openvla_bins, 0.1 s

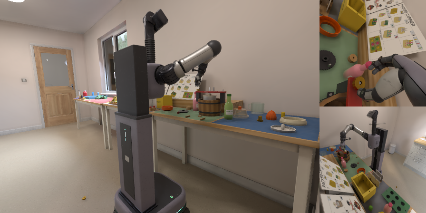R 323 -180 1283, 4 99 15, -7 -14 99, 44, tips 13 11 104, 20 68 105, 6 68 105, -8 34 55. Base. Camera 998, -3 -99 -15

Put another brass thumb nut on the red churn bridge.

123 126 127 128 103 124 150 128 128 128 128 128 128 128 128 128 128 128 128 128 128 128
